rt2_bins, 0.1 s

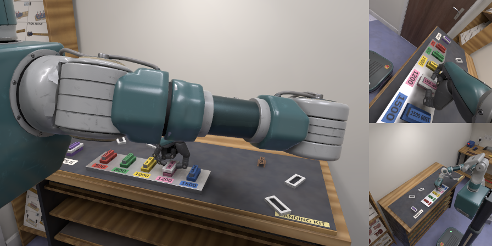R 424 -135 39, -3 1 -100, 0 100 1, 16, tips 17 25 107, 17 67 108, 6 45 64, -10 42 57, -22 41 52. Base. Camera -244 -396 456, 89 29 -36, 32 -95 1

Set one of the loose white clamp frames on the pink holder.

0 128 128 127 129 127 128 253 128 128 128 128 128 128 128 128 128 128 128 128 128 128 128 128 128 128
